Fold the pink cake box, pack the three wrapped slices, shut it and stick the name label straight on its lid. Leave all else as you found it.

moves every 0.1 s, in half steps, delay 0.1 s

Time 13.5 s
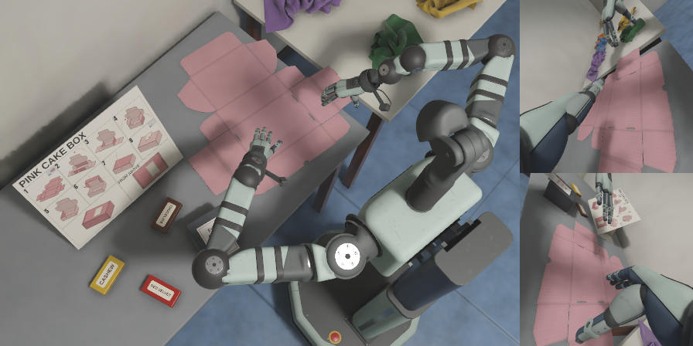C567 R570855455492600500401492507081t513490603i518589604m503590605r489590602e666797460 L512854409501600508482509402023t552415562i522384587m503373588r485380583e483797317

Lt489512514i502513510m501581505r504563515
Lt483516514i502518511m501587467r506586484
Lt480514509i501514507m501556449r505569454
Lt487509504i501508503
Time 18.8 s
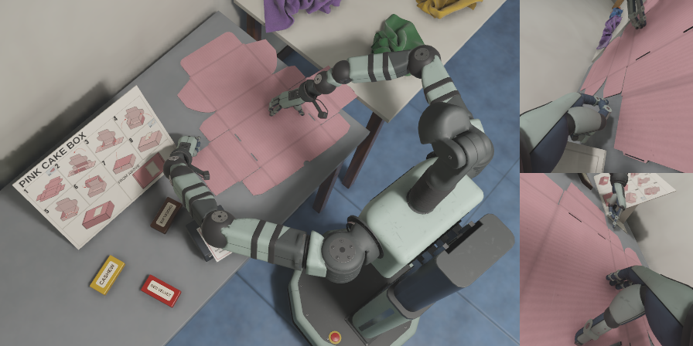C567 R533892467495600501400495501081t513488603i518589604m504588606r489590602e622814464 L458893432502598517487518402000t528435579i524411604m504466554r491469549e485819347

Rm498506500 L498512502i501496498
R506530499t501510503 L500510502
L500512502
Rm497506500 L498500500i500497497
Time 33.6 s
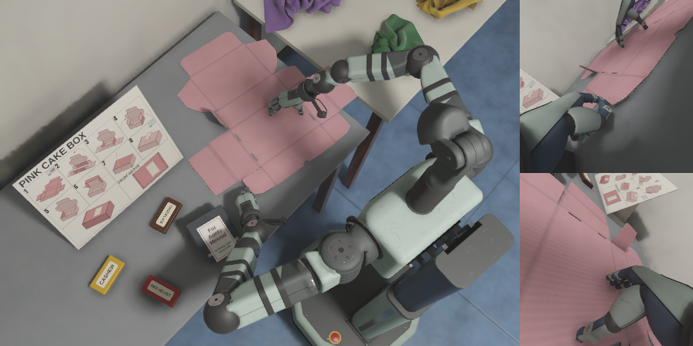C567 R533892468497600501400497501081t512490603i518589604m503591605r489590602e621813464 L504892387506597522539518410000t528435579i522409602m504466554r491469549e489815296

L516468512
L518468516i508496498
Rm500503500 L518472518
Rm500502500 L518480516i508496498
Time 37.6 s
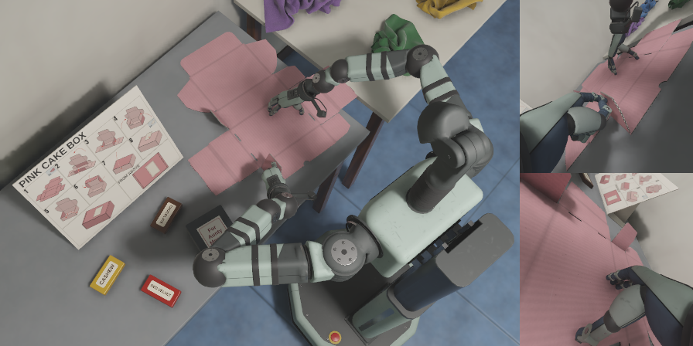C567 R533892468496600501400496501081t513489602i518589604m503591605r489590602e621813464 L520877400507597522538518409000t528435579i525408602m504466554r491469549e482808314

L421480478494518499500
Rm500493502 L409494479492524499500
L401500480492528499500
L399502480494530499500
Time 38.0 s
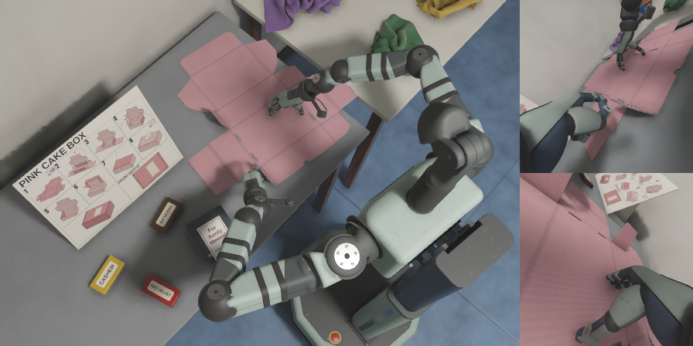C567 R533892468496600501400496501081t513489602i518589604m503591605r489590602e621813464 L503873394509598516524514404000t528435579i524408602m504466554r491469549e487807297

L399504480494530501500
Rm500492502 L397504481492532501500
L399506482492530499500
L402510490492528499500
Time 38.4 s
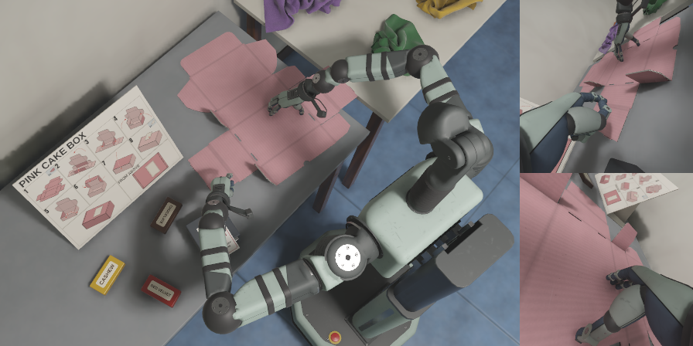C567 R533892468496600501400496501081t513489602i518589604m503591605r489590602e621813464 L481874389512599509502509400000t528435579i524408602m504466554r491469549e487806297

L409520501494524501500e479496559
L424536518496516500500
L441550532
L462554531
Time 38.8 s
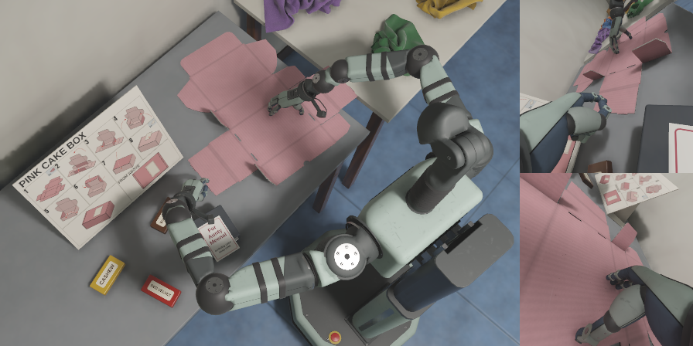C567 R533892468496600501400496501081t513489602i518589604m503590605r489590602e621814464 L463880389514599504487506401000t528435579i524408602m504466554r491469549e483806311

Rm500492502 L478558521
Rt502505501 L491554511
Rm499491502 L499546504
L502528502
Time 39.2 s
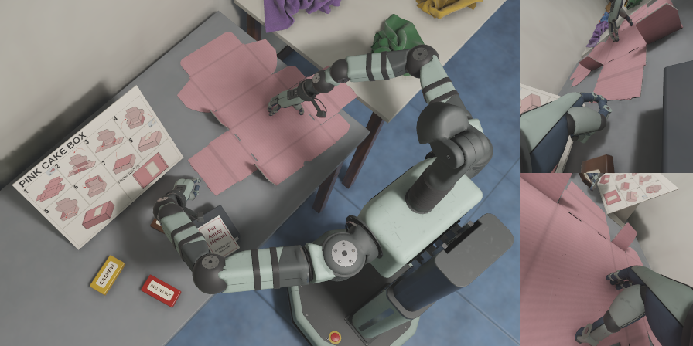C567 R533892468496600501400496501081t513489602i518589604m504590605r489590602e621814464 L459891393514599504487505401000t528435579i524408602m504466554r491469549e482811318

hold
hold
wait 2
L500502502
L500506502
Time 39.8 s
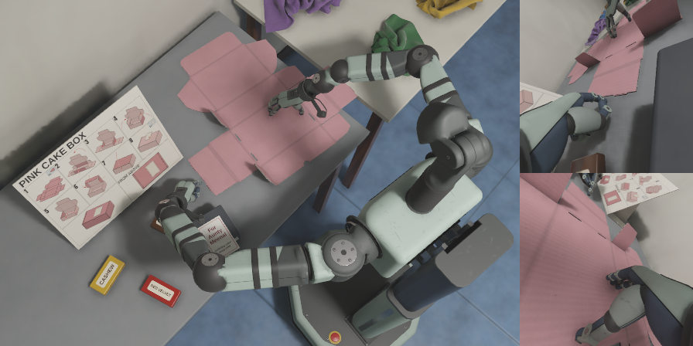C567 R533892468496600501400496500081t513489602i518589604m503590605r489590602e621814464 L459894393513599504487506401000t528435579i524408602m504466554r491469549e482811319

L500508502
L500508502
Rm500490501 L502500502
Rt503505501 L502498500
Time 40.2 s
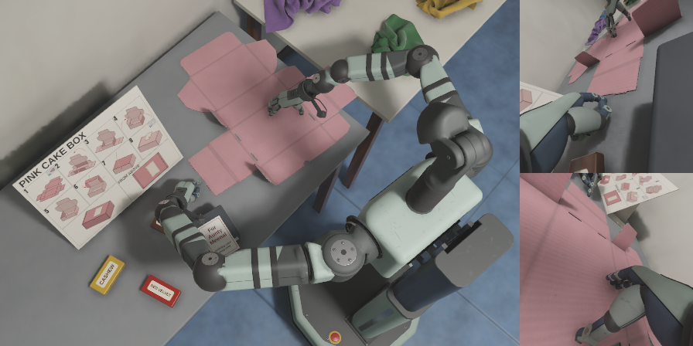C567 R533892468496600501400496500081t513489602i518589604m503590605r489590602e621814464 L459894393513599504487506401000t528435579i524408602m504466554r491469549e482812319

hold
Rm500490502
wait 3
L502500504
L507500505
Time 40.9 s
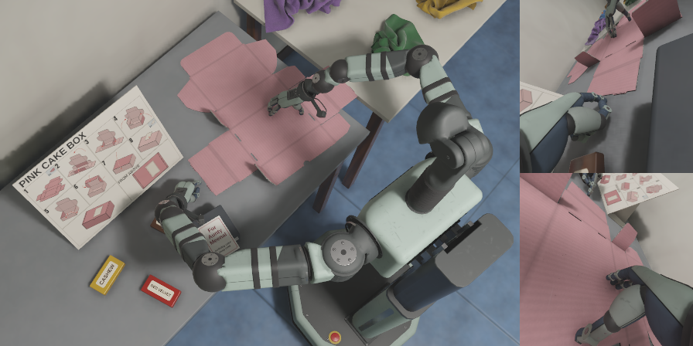C567 R533892468496600501400496500081t513489602i518589604m503590605r489590602e621814464 L459894393513599504488506401000t528435579i524408602m504466554r491469549e482812319

Rm500490503 L509500507
L507498505
L507500505
L507500505
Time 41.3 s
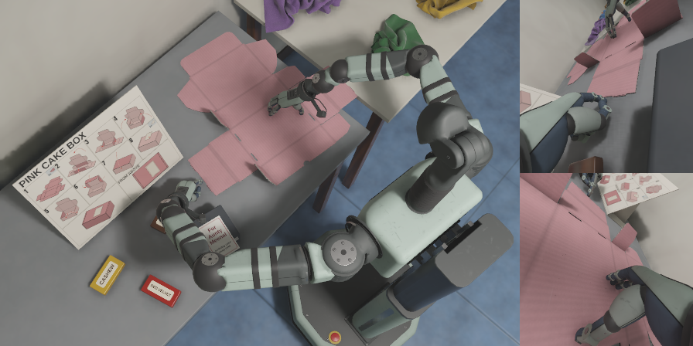C567 R533892468496600501400496501081t513489602i518589604m503590605r489590602e621814464 L460894394513599504488506401000t528435579i524408602m504466554r491469549e482811319

L507500507
L507500507
Rm500490502 L507500507
L507500505i501499500
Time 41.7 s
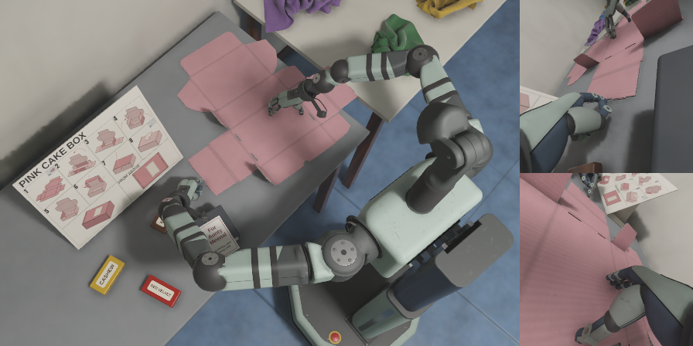C567 R533892468496600501400496501081t513489602i518589604m503590605r489590602e621814464 L461894395513599504488506401000t528435579i523409602m504466554r491469549e482811319

L500500500
Li502497499
Li502497499
Li502497499
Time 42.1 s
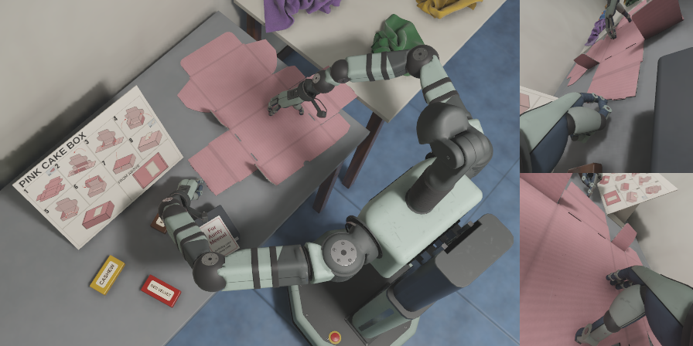C567 R533892468496600501400496501081t513489602i518589604m503590605r489590602e621814464 L461894395513599504488506401000t528435579i524408603m504466554r491469549e482811319

hold
Rm500490501 Li502497498
hold
L507502505i502497498
L509500507
L509498507498502500500i502498499
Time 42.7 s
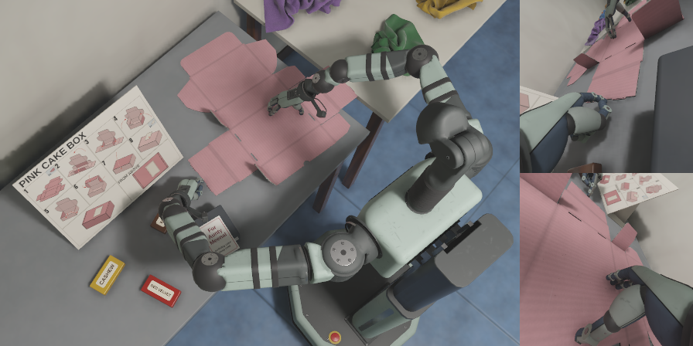C567 R533892468496600501400496501081t513489602i518589604m503590605r489590602e621814464 L461894395513599504488506401000t528435579i523409602m504466554r491469549e482811319

L507494505i503496499
L507488505
Rm500490502 L509480505i504495498
Rt503506501 L511472507i505494498
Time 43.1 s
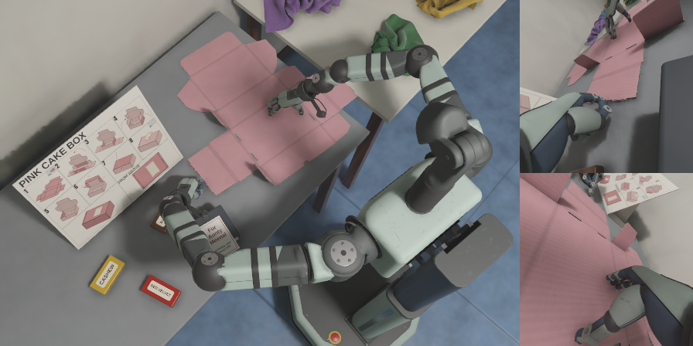C567 R533892468496600501400496501081t513488602i518589604m503590605r489590602e621814464 L462892395513599503488505401000t528435579i522411603m504466554r491469549e482810319

L513468508i505493497
L515466510i506493497
Rm500489503 L518466512
L522468515i507491496
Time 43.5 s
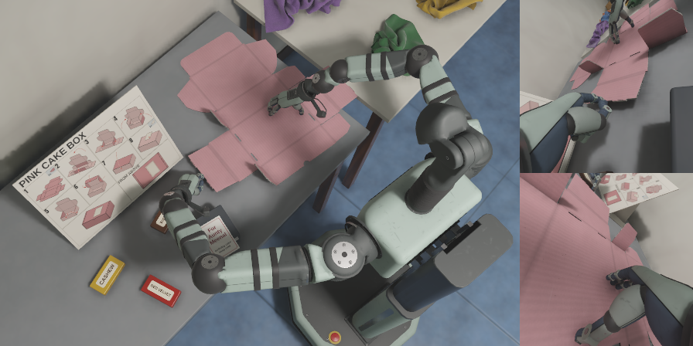C567 R533892468496600501400496500081t513489602i518589604m503590605r489590602e621814464 L463885396513599503488505401000t528435579i522411603m504466554r491469549e482807317

L524470515
L524474517i507490496
Rt503506502 L524478517i508490496
L522486515
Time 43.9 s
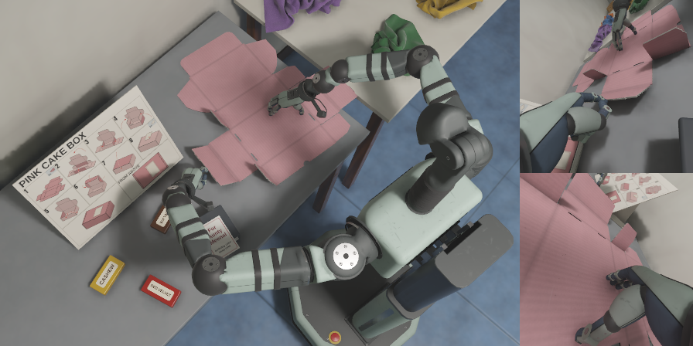C567 R533892468496600501400496501081t513489602i518589604m503590606r489590602e622814464 L466879399513599504488506401000t528435579i525408602m504466554r491469549e482805316

Rm500489502 L518492512
R512534497t503507502 L500498500
L482504488i503498498
Rm500490501 L463532474i496503501
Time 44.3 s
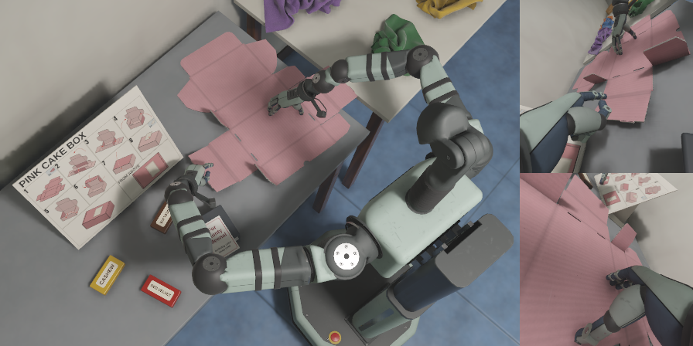C567 R532892468495600501400495501081t513488602i518589604m504589606r489590602e621814464 L466878399513599503487505401000t528435579i531401599m504466554r491469549e482804316

Rm500490501 L456564469i494506503
Rm500490501 L469580478
Rt503506501 L489572491
L504544501i499502501
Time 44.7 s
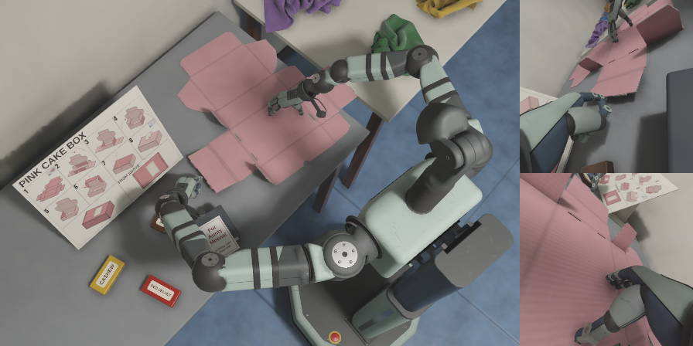C567 R532892468496600501400496501081t513488602i518589604m504589605r489590602e621814464 L460892394514599503487505401000t528435579i525407602m504466554r491469549e482810319

Rm500491502 L509516507
L513502510
L513498510
L511490509
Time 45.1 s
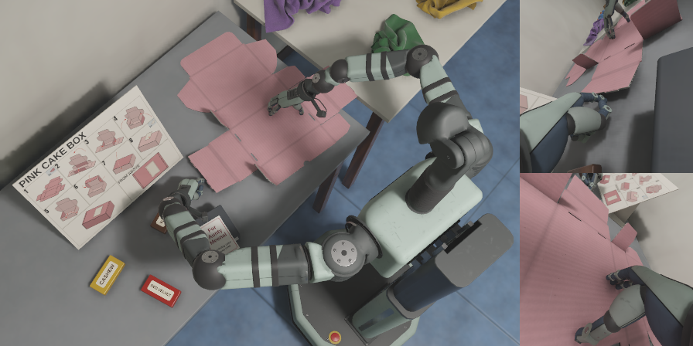C567 R533892468496600501400496501081t513489602i518589604m504590605r489590602e621814464 L462894395513599503487505401000t528435579i524408602m504466554r491469549e482810320

L509482509
L511474509e499496492
L513468510
Rm499490502 L520462512502498502500i500499499
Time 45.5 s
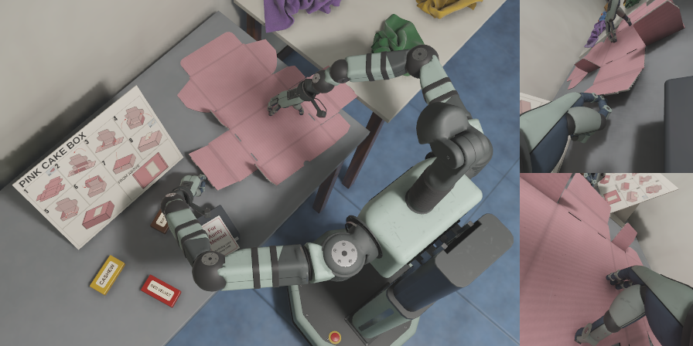C567 R533892468496600501400496501081t513489602i518589604m504590605r489590602e621814464 L464889397513599503487505401000t528435579i524409602m504466554r491469549e482809318

L524454517504498503500
L531448518506498503500
L535446522504498503500
L539448525504496503500
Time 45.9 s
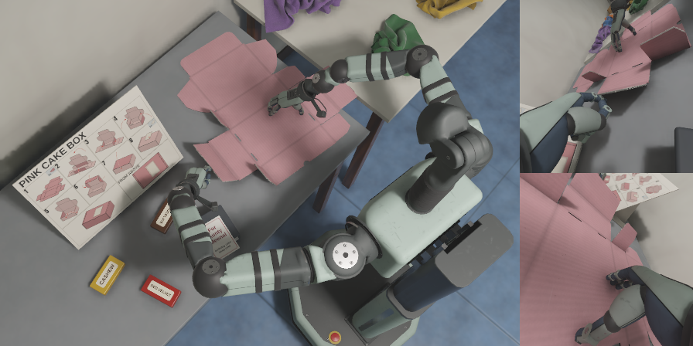C567 R533892468496600501400496500081t513489602i518589604m503590605r489590602e621814464 L470879400511599507489509401000t528435579i523408602m504466554r491469549e483805314

L542450529504496503500
L546454530507496505500
L553460534507498505500i501499500
L555476535504498503500
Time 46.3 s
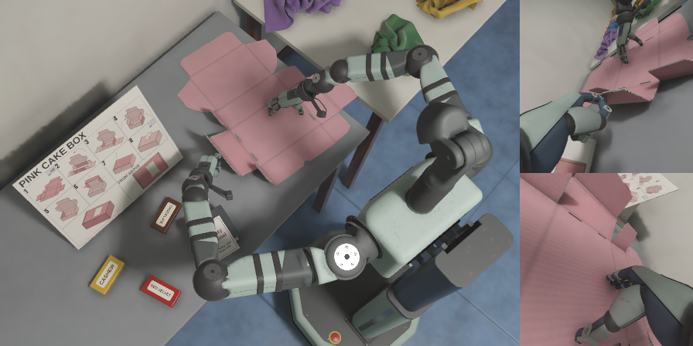C567 R533892468496600501400496500081t513489602i518589604m503590605r489590602e621814464 L479869407507599512492512401000t528435579i523408602m504466554r491469549e483803312

Rm500490503 L555490537504498503500i502499500
L551506534506496503500i502498499
L548518530506496503500
Rm500490502 L544528527504498503500e497516525
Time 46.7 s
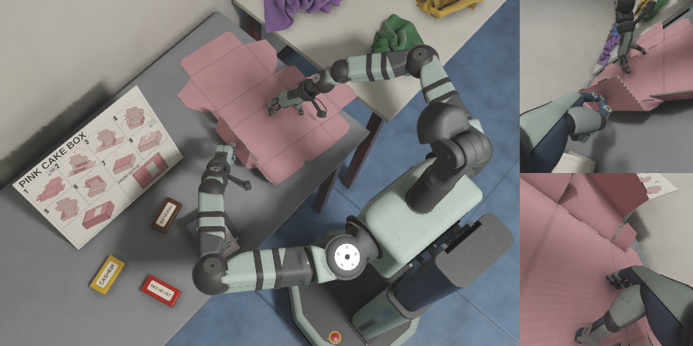C567 R533892468496600501400496500081t513489602i518589604m503590606r489590602e621814464 L489869414504599516494517402000t528435579i524407602m504466554r491469549e482803316

Rt503505501 L542534527504498503500i502499500e496522531
L539542525504498503500
L535544526504498503500
L533542522502498504500
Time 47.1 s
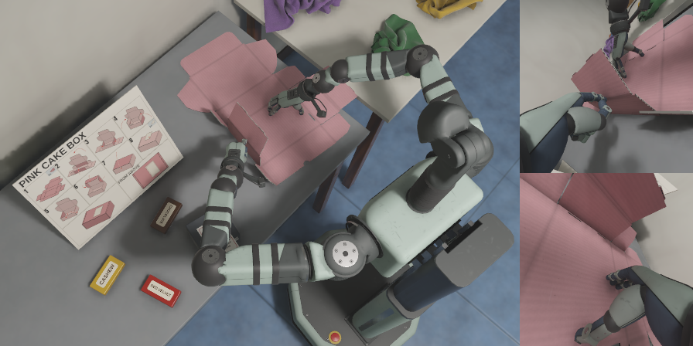C567 R533892468496600501400496501081t513489602i518589604m503590606r489590602e621813464 L497876420502598521495521402000t528435579i528401599m504466554r491469549e482807322

L529540521
L522534517i497508504
L520522518i497507503
Rm500490501 L518514516
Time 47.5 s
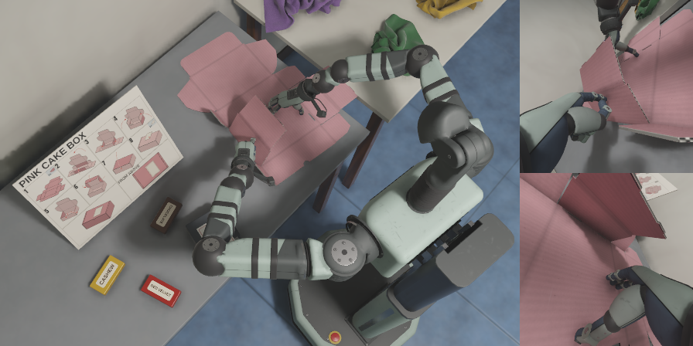C567 R533892468496600501400496500081t514488602i518589604m504589606r489590602e621813464 L503882424501598521496521402000t528435579i526406601m504466554r491469549e481809329

L516512512i498505502
hold
L502498502
L491474493
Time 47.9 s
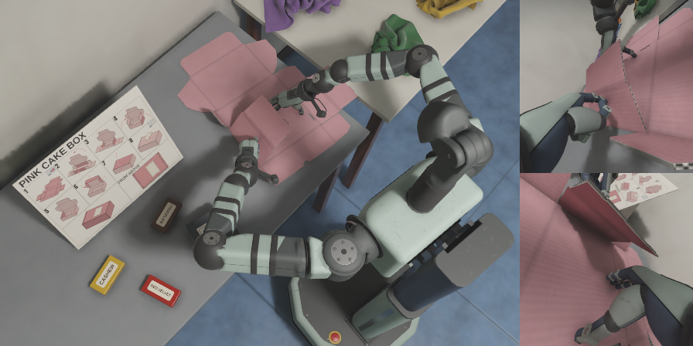C567 R533892468496600501400496501081t514488602i518589604m504590605r489590602e621813464 L504883425501598521496521402000t528435579i523410603m504466554r491469549e482810331

L482450488
L478434487
Rm499490502 L480428486
L483420490i501499499e502472469
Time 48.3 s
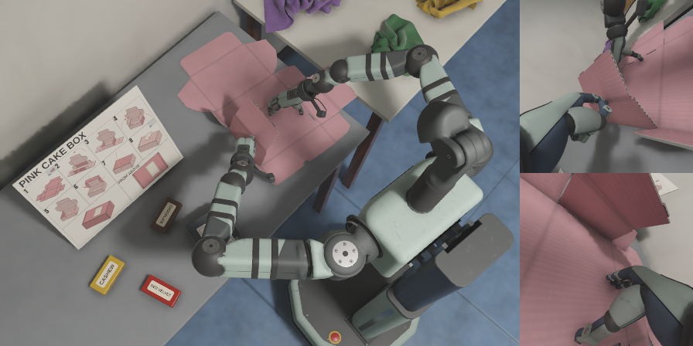C567 R533892468496600501400496501081t513488602i518589604m504590605r489590602e621813464 L500871422501598521496521402000t528435579i523411603m504466554r491469549e482803324

L485414492
L487410494i501497499
L489414495i501497499
L496448499i500497499
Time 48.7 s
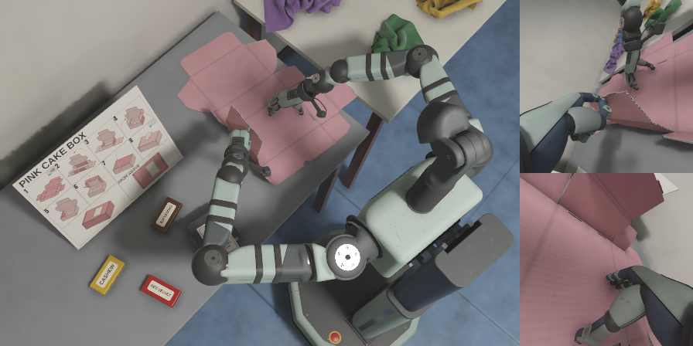C567 R533892468496600501400496500081t513488602i518589604m503590605r489590602e621813464 L498852420501598521495521402000t528435579i524409602m504466554r491469549e483797319

Rm500490503 L498480500
hold
hold
hold
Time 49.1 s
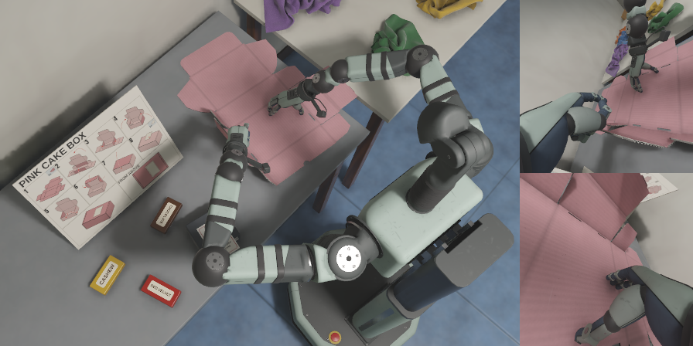C567 R533892468496600501400496500081t513489602i518589604m503590606r489590602e621813464 L497850419501598521495521402000t528435579i524408602m504466554r491469549e483796319

hold
Rm500491502
L502502502
hold
L500502502
hold
hold
Rm499491501
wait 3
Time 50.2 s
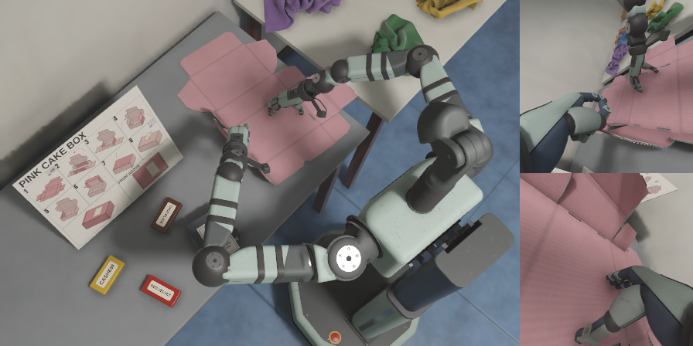C567 R533892468496600501400496500081t513489602i518589604m503590605r489590602e621813464 L497850419501598520496520402000t528435579i524408602m504466554r491469549e483796319

hold
Rm500491502
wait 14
R512528497 L503500508498502500500
R512508497 L515502538492508501500
R514484500 L529502571488514501500
R522460515500502502500m500490502 L537500588484518502500
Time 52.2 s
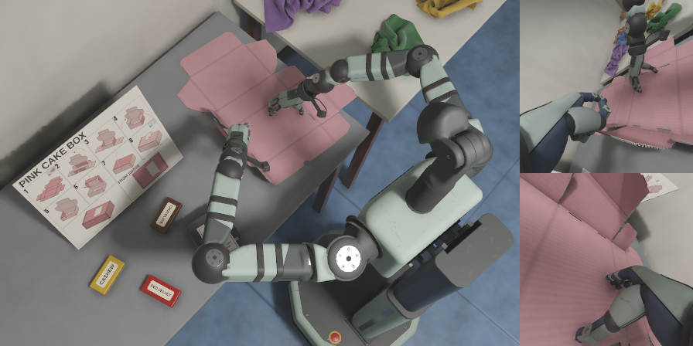C567 R533892467497600500400497500081t515492603i518589604m503588606r489590602e622812464 L499850424501599517492517402000t528435579i524408602m504466554r491469549e483793329

R532438532501504506500t498498501m500498501 L541498588484518504500
R549428550501506510500t497497501m500506499 L541496584484518504500
R559424567500506512500m500508498e573476505 L536500578486518504500e542490612
R564426575500508512500t498498500e575482501 L522500550492512501500e529500571
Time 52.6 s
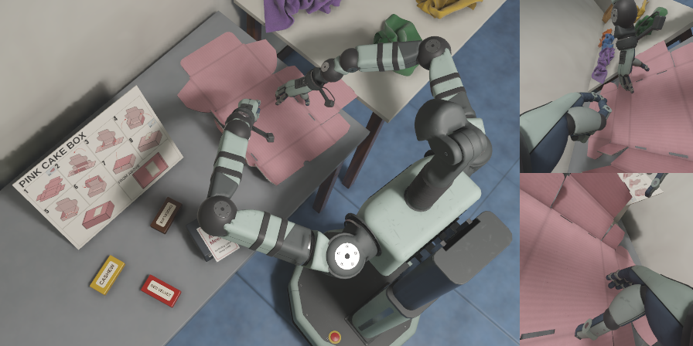C567 R541880476492600501400492504081t514491604i518589604m503585607r489590602e635805466 L506850443501600505478505403000t528435579i524408602m504466554r491469549e489788353

R559432571501508510500 L508500517e512504529
R538454544501504506500 L500498498
R514482512 L499500494
R500498498500500500500
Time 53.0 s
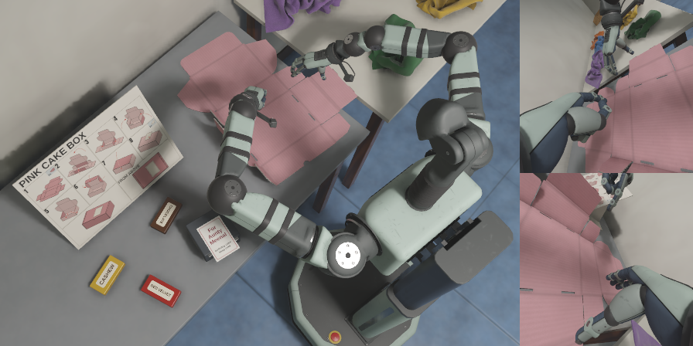C567 R551868489486599501401486508081t513489603i518589604m503589605r489590602e644802466 L508850447501600502475503403000t528435579i524408602m504466554r491469549e491788356

hold
hold
hold
L501498494
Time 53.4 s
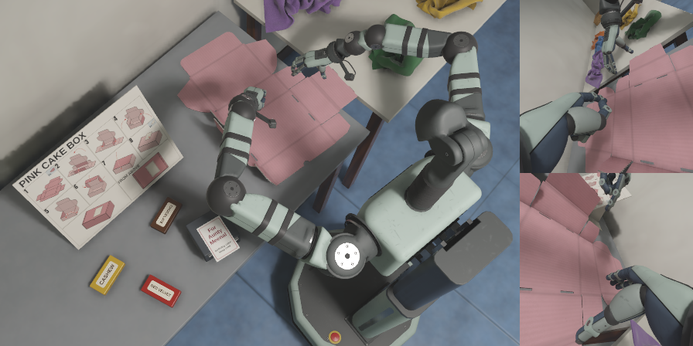C567 R550868489486599501401486508081t513489603i518589604m503589605r489590602e644803466 L508851448501600502475503403000t528435579i524408602m504466554r491469549e491788356

R500498496 L499498492
L499498494
hold
hold
